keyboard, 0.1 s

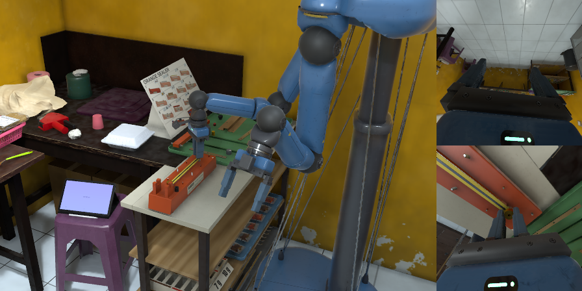R -64 837 1598, 0 100 0, -43 0 90, 19. L 67 654 994, -35 82 -44, 78 0 -62, 94. Base. Camera 932, 1 45 89, 100 -2 0

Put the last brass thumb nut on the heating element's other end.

R> x19
